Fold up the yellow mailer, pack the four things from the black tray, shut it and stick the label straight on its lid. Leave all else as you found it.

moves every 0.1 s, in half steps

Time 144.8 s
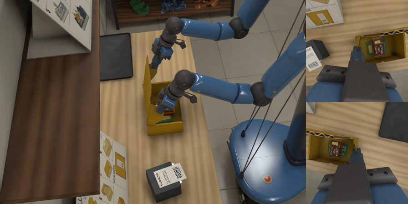C551 R473849577454588486460494592002e570825609 L479850515452588505521506598002e580826513

R521510484489544514500 L516510518507456515500
R520510486487542513500 L516510518510458515500
R520510486486540514500 L516510518512460517500
R521516490488532521500 L517516514509468523500
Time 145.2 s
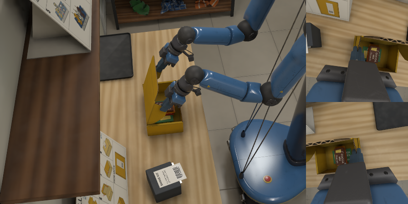C551 R477852574440580495492500600002e580829608 L482852519441580494488499599002e591830516

R525524494489518528500 L524524510503482531500
R528528500493508535500 L528530505499494538500
R530532504496502538500 L530532504496500538500
R527534504496498538500 L528534502496500538500
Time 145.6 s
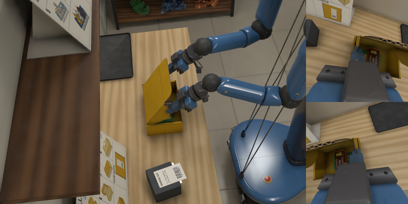C551 R483858574420560495496504600002e597834615 L488858520420560490484496599002e610835515

R523534505496500538500 L524536501495500537500
R518536504498500537500 L517536500495500537500
R514534503498500534500 L514536497498498534500
R511530503496502527500 L511530497498498528500
